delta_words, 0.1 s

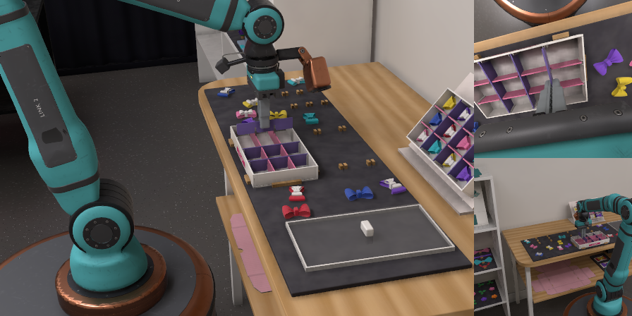R 31 590 1350, 0 100 0, -20 0 98, 1. Camera 658, -2 45 89, 100 5 0

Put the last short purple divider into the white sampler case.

R left 1 down 7 tipaway 0 close 1
